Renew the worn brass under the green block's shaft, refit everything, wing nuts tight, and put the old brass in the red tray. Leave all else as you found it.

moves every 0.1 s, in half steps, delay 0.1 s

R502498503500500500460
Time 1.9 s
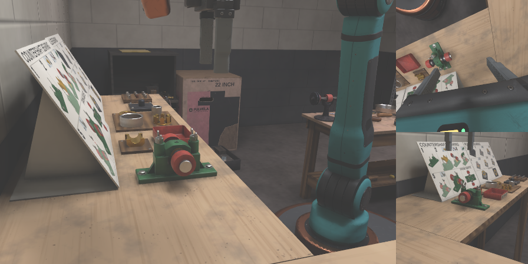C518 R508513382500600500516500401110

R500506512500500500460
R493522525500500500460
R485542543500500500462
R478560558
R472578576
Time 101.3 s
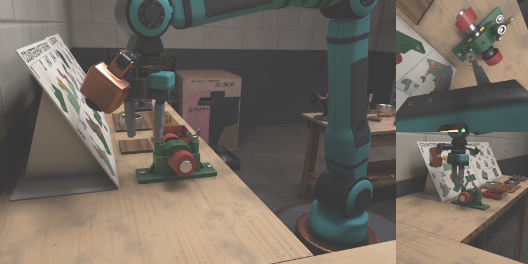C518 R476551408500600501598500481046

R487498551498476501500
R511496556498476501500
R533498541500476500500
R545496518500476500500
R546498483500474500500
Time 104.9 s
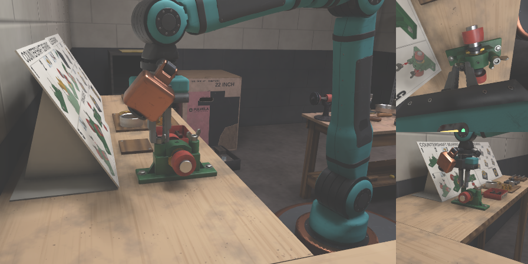C518 R483555412500600500595500530016

R503496501500628500500
R503496501500620500500
R503496501500612500500
R503496501500602500500
R503498501500596500500
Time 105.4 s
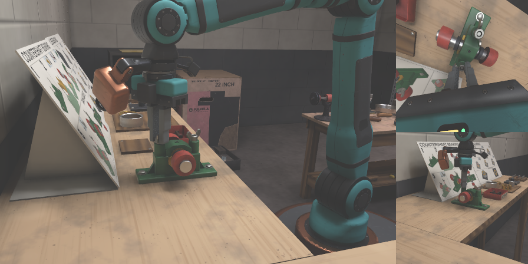C518 R483555412500600500576500435016

R503498501500586500500
R503498501500576500500
R503498501500562500500
R503498501500550500500
R503498501500534500500
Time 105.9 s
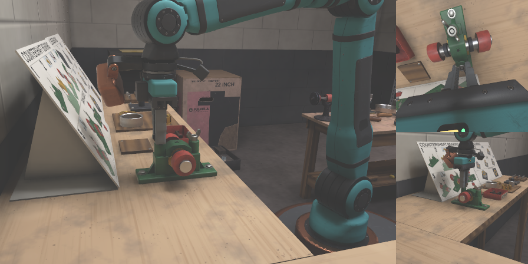C518 R483555412500600500526500403016

hold
hold
R503498501500508500500
hold
hold
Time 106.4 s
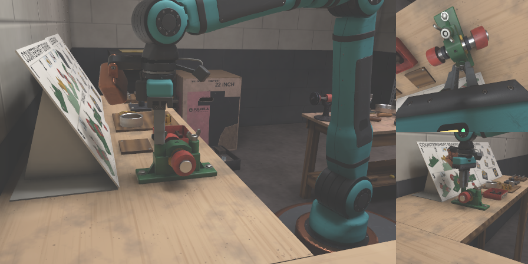C518 R483555412500600500514500401016

R501498502500500500500
hold
hold
hold
R503498501500502500520
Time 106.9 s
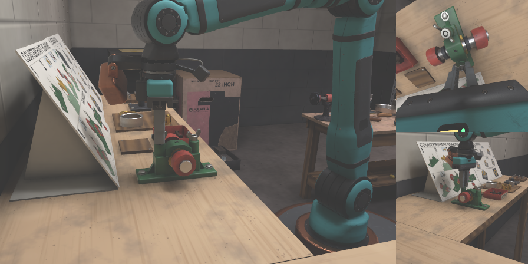C518 R483555412500600500515500401016

hold
hold
R501496502
hold
R501490502500502500500
R502478503500504500500
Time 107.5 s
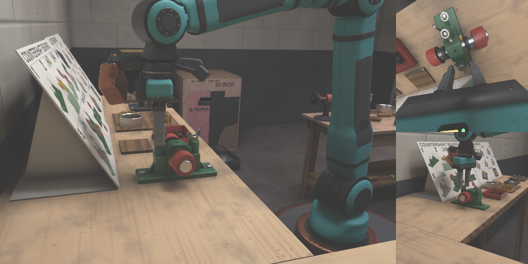C518 R483555412500600500514500401036

R502466503500506500500
R502456503498504501540
R507450505497502506540
R518442508492500514540
R540438519486500524540
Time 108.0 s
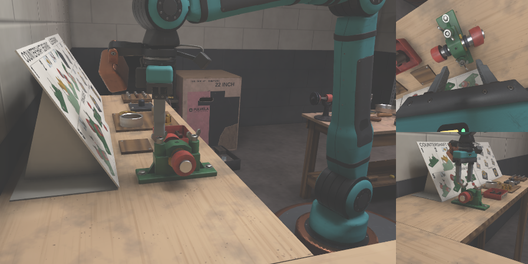C518 R484547412498600499511499401075

R563436531480500534528
R583442541477500541500
R593448546476500543500
R592458545476500543500
R583466541477500541500
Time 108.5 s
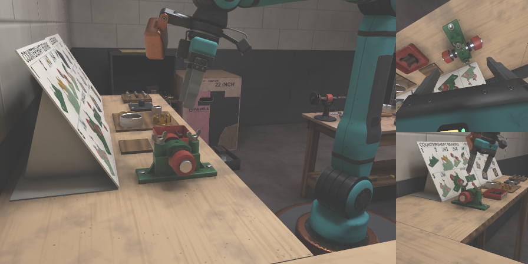C518 R498535419473595485513488402110

R566474532478500538500
R550480523482500533500
R531486515486500524500
hold
hold
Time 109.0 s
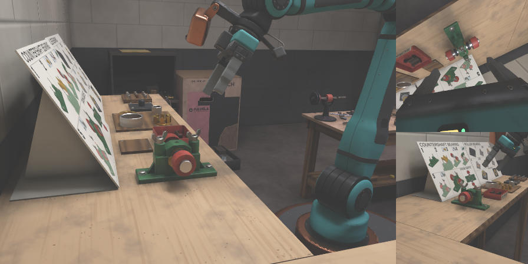C518 R510531425451582472517477404110

hold
R503498501
hold
hold
hold
R503498501501500502500
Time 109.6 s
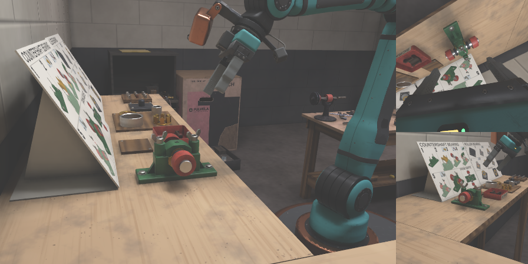C518 R510531425450582471517477404110

hold
hold
hold
hold
hold
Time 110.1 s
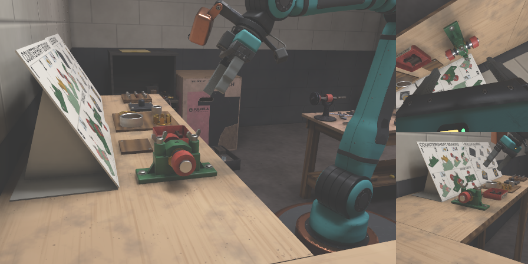C518 R510531425450582472517477404110

hold
hold
hold
hold
hold
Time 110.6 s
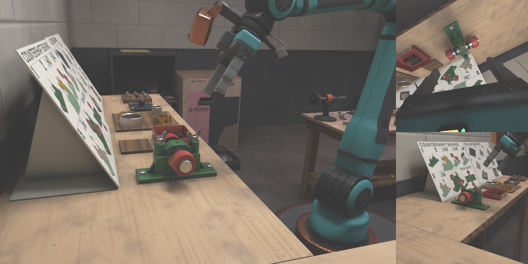C518 R510531425450582472517477404110

done
